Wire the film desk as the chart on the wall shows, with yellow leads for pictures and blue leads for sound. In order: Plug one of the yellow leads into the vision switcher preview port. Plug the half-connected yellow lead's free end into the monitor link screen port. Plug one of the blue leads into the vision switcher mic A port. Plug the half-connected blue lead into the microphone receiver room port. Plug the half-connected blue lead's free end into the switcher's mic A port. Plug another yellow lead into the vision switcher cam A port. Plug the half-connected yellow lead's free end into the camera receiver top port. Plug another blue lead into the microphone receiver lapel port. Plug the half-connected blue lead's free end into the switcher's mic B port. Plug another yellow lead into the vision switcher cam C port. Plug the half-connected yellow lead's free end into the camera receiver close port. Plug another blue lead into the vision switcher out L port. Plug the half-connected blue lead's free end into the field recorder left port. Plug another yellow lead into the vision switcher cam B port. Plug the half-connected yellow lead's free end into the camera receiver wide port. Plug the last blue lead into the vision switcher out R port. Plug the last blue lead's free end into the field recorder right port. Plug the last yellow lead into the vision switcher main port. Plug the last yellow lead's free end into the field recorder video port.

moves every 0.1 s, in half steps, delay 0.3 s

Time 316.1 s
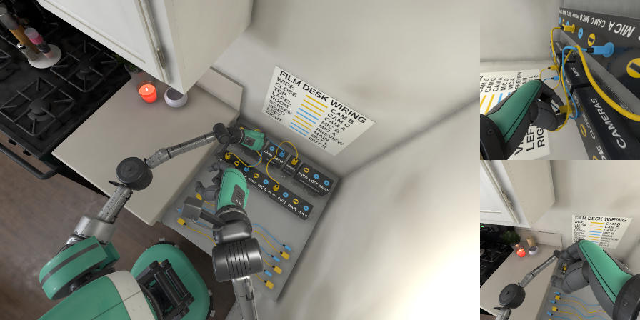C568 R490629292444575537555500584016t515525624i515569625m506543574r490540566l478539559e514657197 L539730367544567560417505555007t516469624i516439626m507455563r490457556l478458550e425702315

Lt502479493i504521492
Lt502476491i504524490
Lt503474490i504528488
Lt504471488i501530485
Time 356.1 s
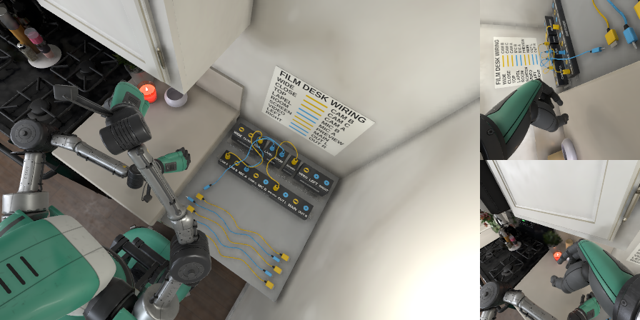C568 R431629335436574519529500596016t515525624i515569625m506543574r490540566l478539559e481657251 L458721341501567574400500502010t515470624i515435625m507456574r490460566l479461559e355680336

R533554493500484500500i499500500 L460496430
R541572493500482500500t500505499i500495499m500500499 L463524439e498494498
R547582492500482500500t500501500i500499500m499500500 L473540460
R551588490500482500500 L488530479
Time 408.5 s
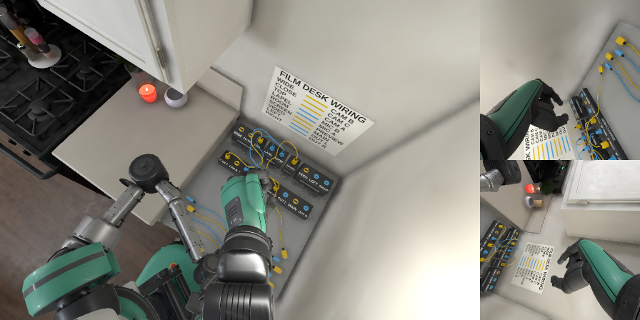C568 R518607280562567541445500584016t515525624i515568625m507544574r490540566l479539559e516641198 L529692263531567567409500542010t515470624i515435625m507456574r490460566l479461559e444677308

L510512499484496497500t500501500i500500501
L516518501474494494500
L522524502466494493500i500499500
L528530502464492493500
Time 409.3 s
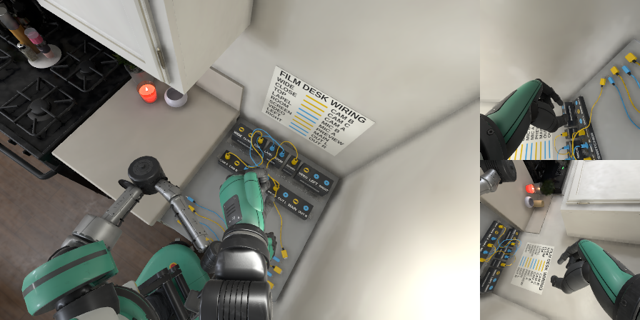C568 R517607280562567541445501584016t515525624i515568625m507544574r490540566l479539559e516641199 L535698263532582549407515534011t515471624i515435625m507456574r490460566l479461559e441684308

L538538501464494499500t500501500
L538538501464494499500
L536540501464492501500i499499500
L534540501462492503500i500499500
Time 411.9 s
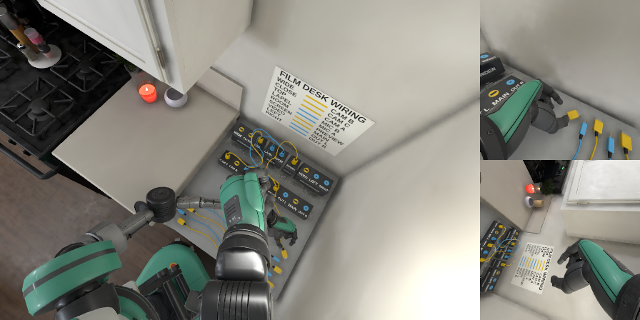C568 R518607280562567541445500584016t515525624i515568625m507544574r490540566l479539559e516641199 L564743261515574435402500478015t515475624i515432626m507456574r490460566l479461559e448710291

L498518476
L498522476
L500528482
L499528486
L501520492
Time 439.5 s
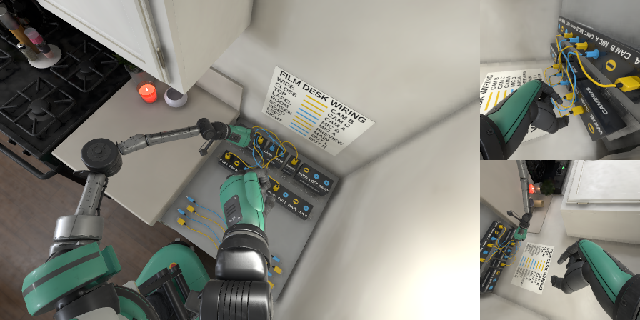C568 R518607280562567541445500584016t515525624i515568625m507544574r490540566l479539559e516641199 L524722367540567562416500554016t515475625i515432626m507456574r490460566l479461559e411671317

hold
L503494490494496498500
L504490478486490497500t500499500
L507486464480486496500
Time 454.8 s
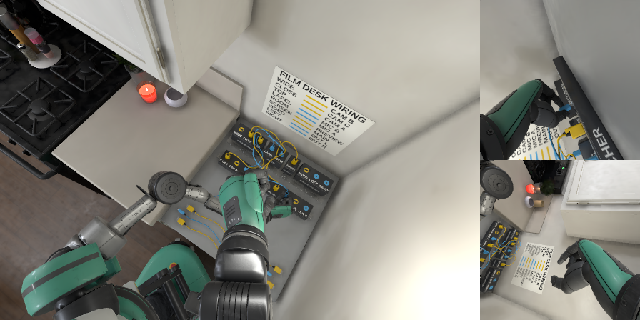C568 R517607280562567541445500584016t515525624i515568625m507544574r490540566l479539559e516641199 L566740308537532587408500539000t517463624i516442625m507455563r490457556l478459551e458677298

L500502502t501492497i502508497
L500500502498500502500t500501500i499500500
L502494502487500507500i499499500
L502484504477500510500t500502500i499499500
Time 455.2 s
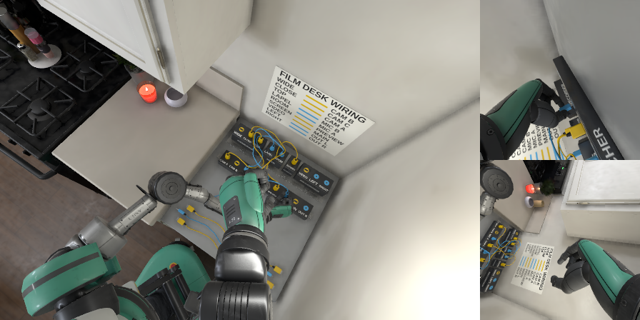C568 R517607280562567541445500584016t515525624i515568625m507544574r490540566l479539559e516641199 L567740308537532587408500539000t517463624i517442625m507455563r490457556l478459551e458677298

L504476504471498514500t500502500i500499500
L504474504469498515500t499503500i499497500
L504474502469500513500t500502500
L502478500471500512500t500503500i500499500m500500502r500501502l500501502e498460502
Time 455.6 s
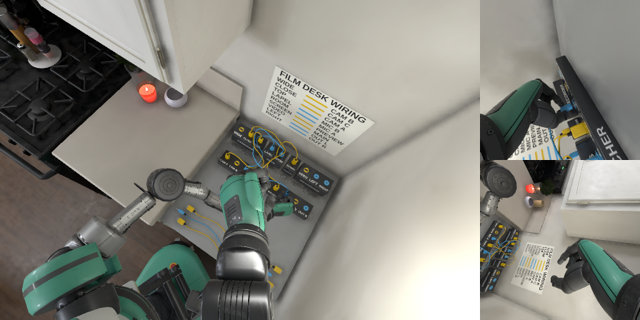C568 R518607280562567541445500584016t515525624i515568625m507544574r490540566l479539559e516641199 L567739309535544583408500539003t517465624i516439626m507455563r490457556l478459551e457675299

L502488500481500506500t499502500m500502504r500503503
L500494500m500503505r500502506l501502505
Lm500501506r500501504l501501503
Lt499500500r500500503
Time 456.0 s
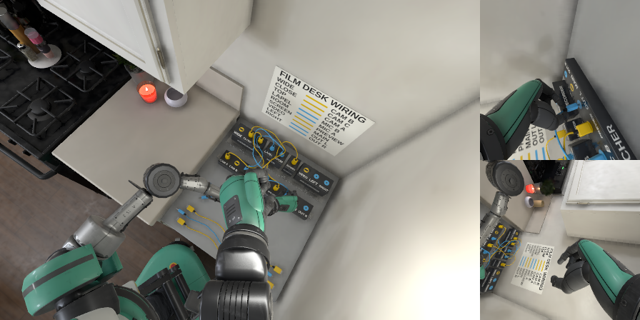C568 R518607280562567541445500584016t515525624i515568625m507544574r490540566l479539559e516641199 L567734309530563572408500539008t517469624i515437626m507455564r490458557l478459552e456667301

L500500500r500500502l500500502
Lm499500502r500500502
Lm499500502r500500502
L500502502496500502500m500500502r500500502l500500502
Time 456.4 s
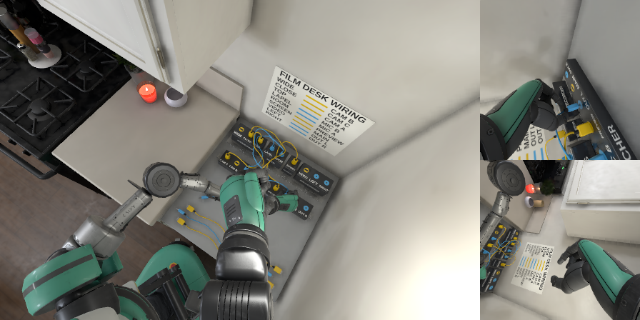C568 R518607280562567541445500584016t515525624i515568625m507544574r490540566l479539559e516641199 L567734309530564571408500539007t516469624i516437626m507457571r490460562l479461556e456666301

L500504504492500501500t500497500i500503500m500499502r500500502
L500502504t500495500i500505500
Lt500495500i500506500
Lt500495500i501506500
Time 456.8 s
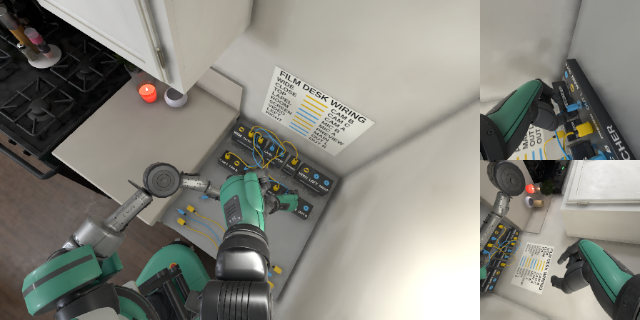C568 R518607280562567541445500584016t515525624i515568625m507544574r490540566l479539559e516641199 L567735309529566570408500539007t515469624i516438626m506457573r490460565l478461559e456666301

Lt500495500i501506500
Lt500495500i501506500
Lt500497499i500503499
Lt500491497i501510497r500500499
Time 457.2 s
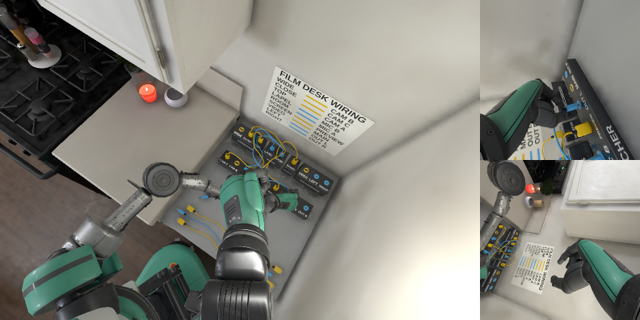C568 R518607280562567541445500584016t515525624i515568625m507544574r490540566l479539559e516641199 L567735309529567568408501539000t515464625i516444626m506456574r490460566l478461559e456666301

Lt501485495i502515495m500500497r500500497l501500498
Lt502481493i503517493
L498500502t502481494m500500497r500500497l501499497
Lm500500497r500500497
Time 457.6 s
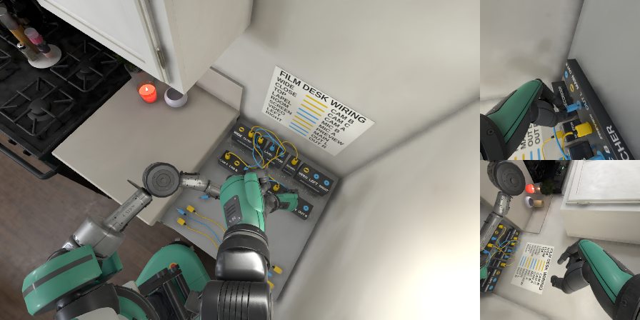C568 R518607280562567541445500584016t515525624i515568625m507544574r490540566l479539559e516641199 L567735309530567568408501539000t515464625i516447626m506456574r490460565l478461559e456666301

Lm500500497r500500497l501500498
L500504498m500500497r500500497l500500498
L500506496
L498510496m500500497r500499497l500500498
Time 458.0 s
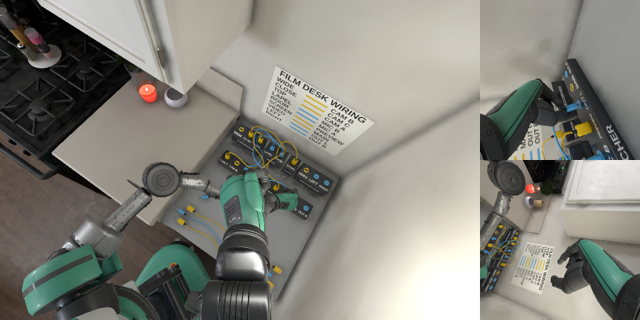C568 R518607280562567541445500584016t515525624i515568625m507544574r490540566l479539559e516641199 L567735310530567568408501539000t515462625i516446626m506456569r490460561l479460556e456666301

L496516498
L496520500m500500497l500499498
L496522502
L494524503m500499498r499499499
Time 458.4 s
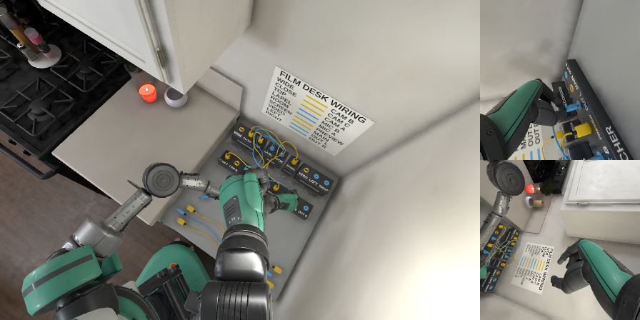C568 R517607280562567541445500584016t515525624i515568625m507544574r490540566l479539559e516641199 L567736309530566569408501539000t514461625i516446626m506456566r490459558l479460553e456666301

L494528505t504486496i503515495l500499499
L493532507t504491497i502510497m500500501r500499500l501500500
L493534509m500501503r500500502l501501502
L493536507
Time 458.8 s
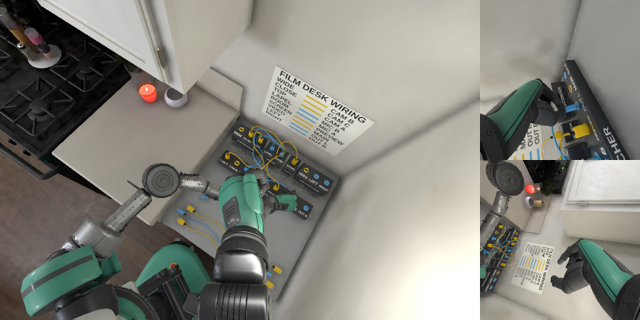C568 R517606279562567541445500584016t515525624i515568625m507544574r490540566l479539559e516641199 L567736309531566569408502539000t512461625i516447626m506455563r490458557l478459552e456667301

L496536506
Lt502492498i502511497m500500502r500500502l500500501
L495528510l500500501
L495528512
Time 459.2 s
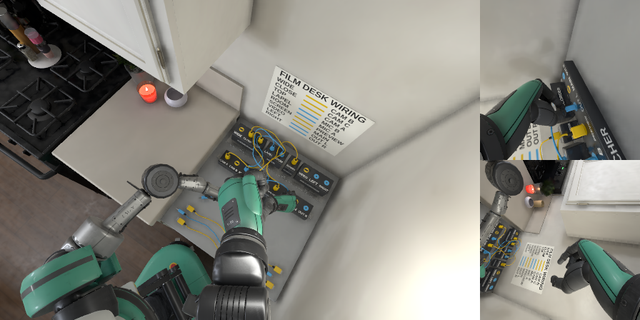C568 R517606279563567541445500584016t515525624i515568625m507544574r490540566l479539559e516641198 L567737308531566569408502539000t514459624i516447626m506456566r490458558l479460553e456669301

L495528512t501493498m500500501
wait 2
L497518508
L498508506
L500500504
L500496502
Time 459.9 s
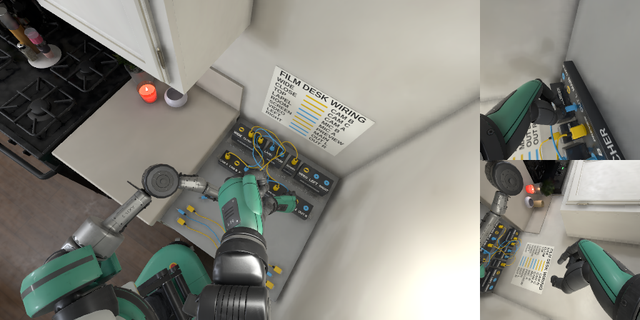C568 R517606279562567541445500584016t515525624i515568625m507544574r490540566l479539559e516641199 L567738308531566569408502539000t515458624i516447626m506456568r490458560l478460554e455669301

L500498502
L500502504
Lt500499499i500503499m500500502r500501502l501500501
Lt500507500i499494500m500500504r500500502l500500502
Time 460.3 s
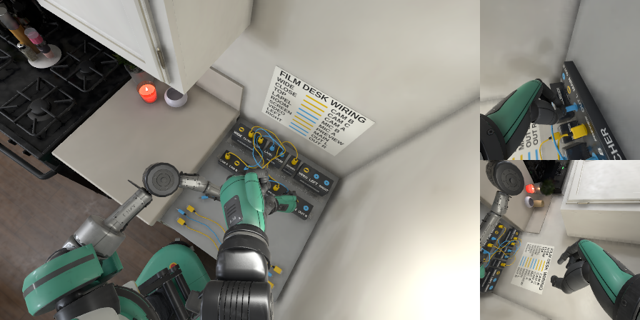C568 R518607280562567541445500584016t515525624i515568625m507544574r490540566l479539559e516641199 L567737308530567568408501539000t516457624i517449626m506456568r490458560l478460554e455668301

Lt499512500i498488500m500500505r500499503
Li498487499m500500504r500499503l500500502
Li499489499r500500502
L500500498i499496500l500500502
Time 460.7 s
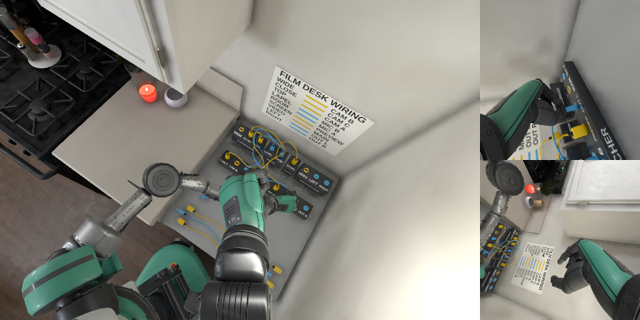C568 R517606280562567541445500584016t515525624i515568625m507544574r490540566l479539559e516641199 L566737308530567568408501539000t515460624i517448626m506456570r490459562l479460556e456668301

Li500500501r500501501
L498498496
L495492488r500501501l501501501
L490484479
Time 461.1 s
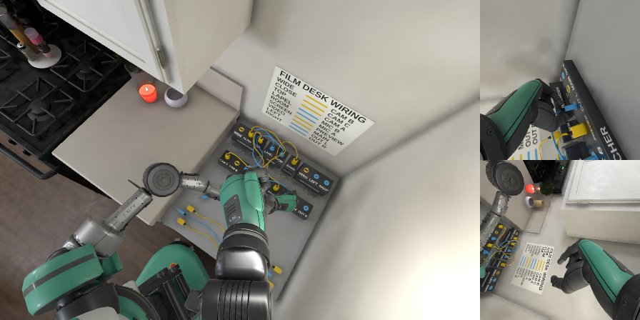C568 R518607280562567541445500584016t515525624i515568625m507544574r490540566l479539559e516641199 L567738309529567569408501539010t515470624i515434625m506456574r490458564l478460558e456668301

L488476471e494480503
L487472469e496474502
L488474475
L492478481
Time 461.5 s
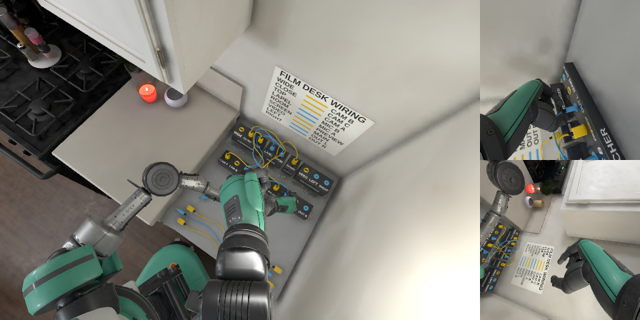C568 R518607280562567541445500584016t515525624i515568625m507544574r490540566l479539559e516641199 L566736306530567569408501539010t515470624i515436626m506456574r490460566l479461559e455667302

L495486490
hold
hold
hold
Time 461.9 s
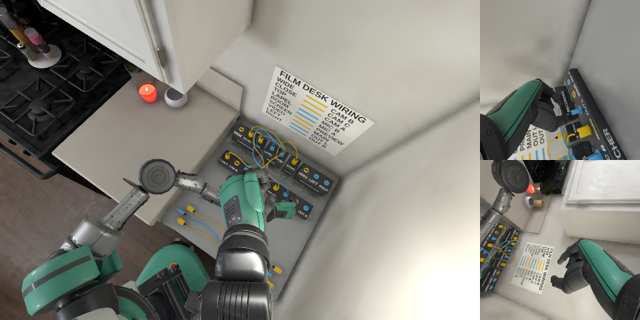C568 R518607280562567541445500584016t515525624i515568625m507544574r490540566l479539559e516641199 L563731301530566569408501539010t515471624i515436626m506456574r490460566l479461559e454662302

L497482488
L494462471
L492444453
L489440437
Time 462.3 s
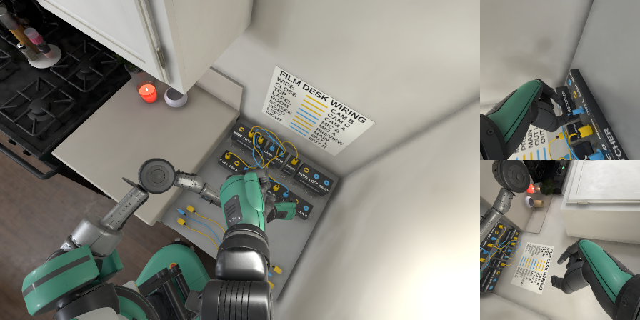C568 R518607280562567541445500584016t515525624i515568625m507544574r490540566l479539559e516641199 L563730300529567569408501539010t515471624i515436626m506456574r490460566l479461559e454662302

L486448423e509462485
L485462412e516466479
L484482408
L486496406
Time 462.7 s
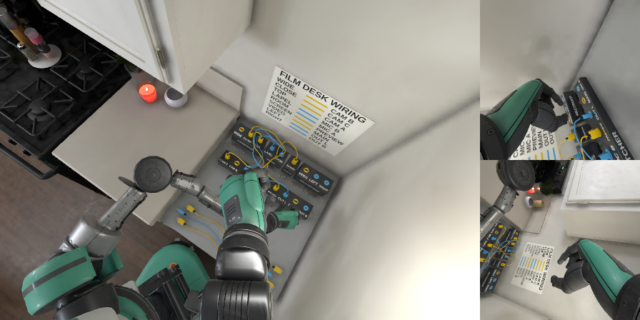C568 R518607280562567541445500584016t515525624i515568625m507544574r490540566l479539559e516641199 L561719289530567568408501539010t515471624i515436626m506456574r490460566l479461559e453656302

L485514410
L485526416
L489530439e528508472
L493524461e520506480
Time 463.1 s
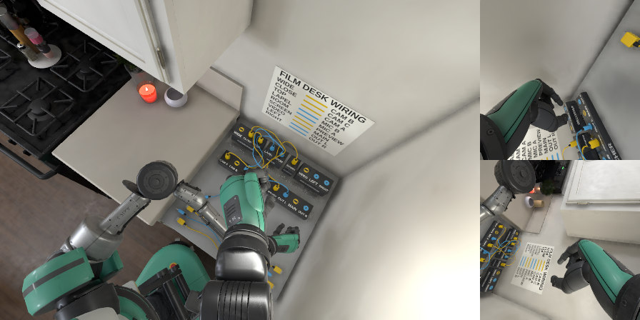C568 R518607280562567541445500584016t515525624i515568625m507544574r490540566l479539559e516641199 L558715270530567568408501539010t515471624i515436626m506456574r490460566l479461559e458652297

L498512482
hold
hold
L500500502
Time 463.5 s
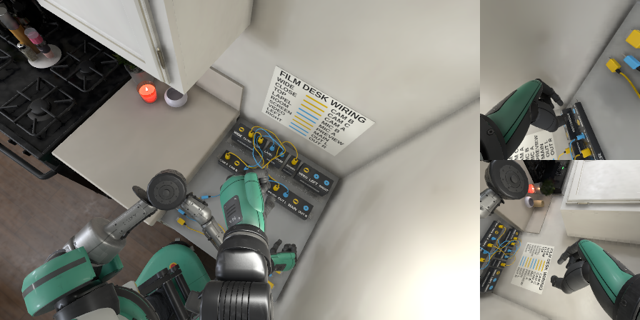C568 R518607280562567541445500584016t515525624i515568625m507544574r490540566l479539559e516641199 L556720259530567569408501539010t515471624i515436626m506456574r490460566l479461559e464654291

hold
hold
B500500503
B500502511
B499505523
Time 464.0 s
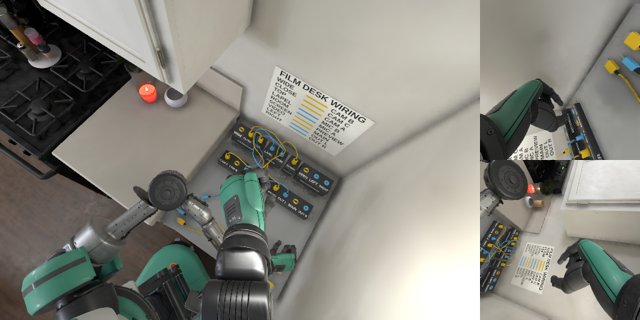C568 R518607280562567541445500584016t515525624i515568625m507544574r490540566l479539559e516641199 L556721258529567568408501539010t515471624i515436626m506456574r490460566l479461559e465655291

B498508535
L496498504 B498511546
B497513556
B496515564
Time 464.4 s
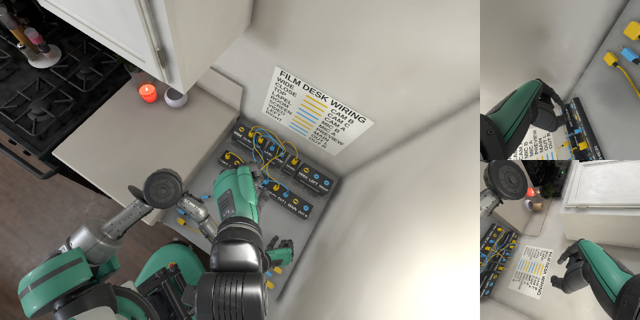C568 R513607284560567544441500581016t515525624i515568625m507544574r490540566l479539559e515641202 L553721264526567570406500535010t515471624i515436626m506456574r490460566l479461559e461655293

B496516571
B496517576
B496517579
B495517580
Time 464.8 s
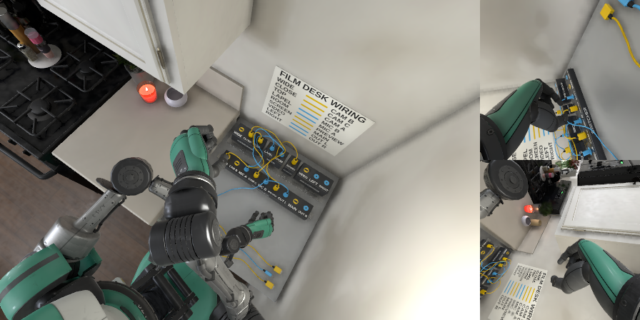C568 R492607301552567553428500570016t515525624i515568625m507544574r490540566l479539559e509641219 L534721288514567573402501518010t515471624i515436626m506456574r490460566l479461559e441655299

B496517579
B496517575
B496516570
B496514564
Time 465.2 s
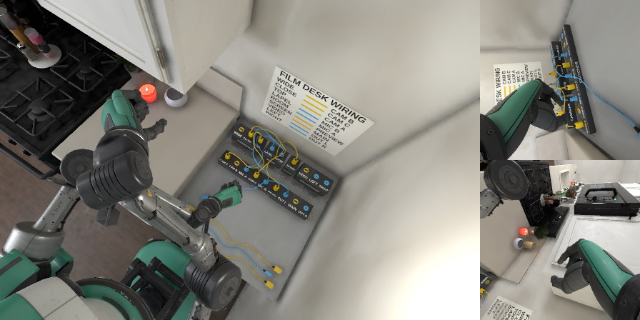C568 R459607317538567564414501551016t515525624i515568625m507544574r490540566l479539559e495641240 L503721314497567574400501495010t515471624i515436626m506456574r490460566l479461559e410655303

B497512555
B498510545
B499508534
B499505522
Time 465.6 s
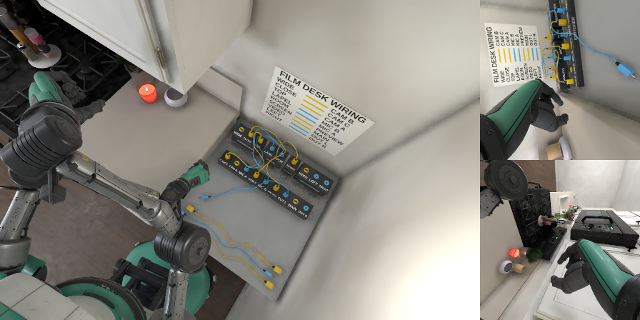C568 R431607324527567569406501535016t515525624i515568625m507544574r490540566l479539559e479641257 L476721329484567573403501477010t515471624i515436626m506456574r490460566l479461559e382655301

B500502510
hold
hold
hold
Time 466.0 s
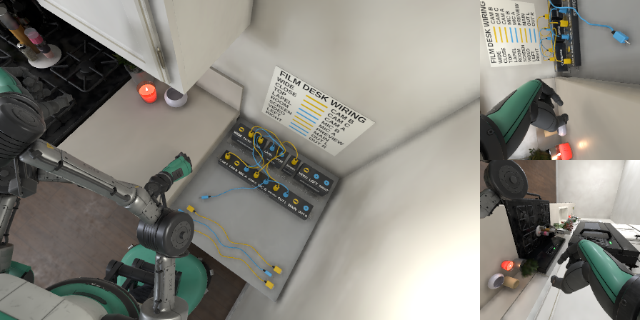C568 R414607325519567572403501525016t515525624i515568625m507544574r490540566l479539559e469641264 L458721335476567570406501467010t515471624i515436626m506456574r490460566l479461559e369655298

hold
hold
R504510498498502506500t500502500i500499500e514508503 L492484479
R514522497495504512500t501507499i501495499m500500499r500500498l500500499e538518503 L488468455
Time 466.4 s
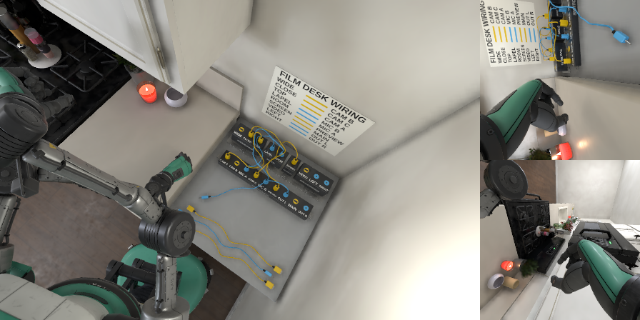C568 R415607325519567572403500525016t515525624i515568625m507544574r490540566l479539559e469641264 L458721335475567570406501467010t515471624i515436626m506456574r490460566l479461559e368655298

R525536494493508517500t500502500i500499500m499500500r499500500l500500501e554528505 L482464430
R531546493490510523500t500499500i500502500r500500501l500500501e566534502 L475468416
R539560491488512527500i499502501m500500501r500500501e585544495 L470482407
R545572492486512527500e598548484 L470498403
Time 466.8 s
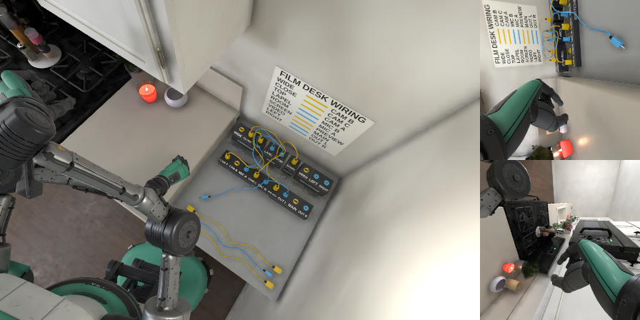C568 R416609325517569571404497526013t515528624i515567625m507544574r490540566l479539559e472643265 L456718331476567570406501467010t515471624i515436626m506456574r490460566l479461559e367653297

R549582490484512527500e592556480 L472514405
R553590488484512529500i500498500e580576479 L473530411
R555590489484512529500 L480534432
R555590489484512527500 L486528455
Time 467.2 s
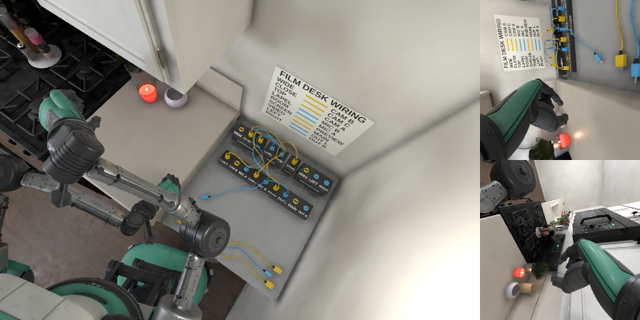C568 R425624323509577563409481536014t515527624i515568626m506544574r490540566l479539560e490652264 L450715309476567571406501467010t515471624i515436626m506456574r490460566l479461559e365649296

R555590491482512525500 L492518477
R555590491482512525500
R555590489482512525500
R555590489480512524500
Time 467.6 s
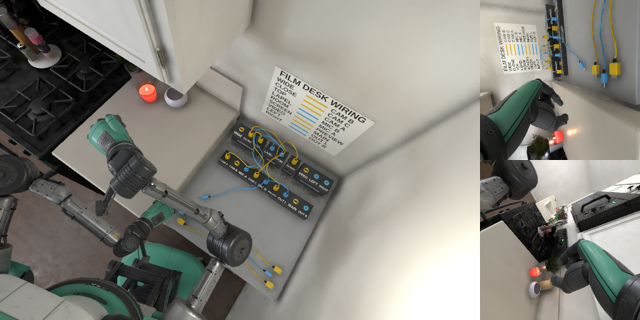C568 R436644320497585553418468547014t515527624i515567626m506544574r490540566l479539560e505669259 L446721297476567571406501467010t515471624i515436626m506456574r490460566l479461559e370651297

R557590489480512522500t500501500
R555592489480512522500i500499500
R555592489480512522500
R555592491478512522500
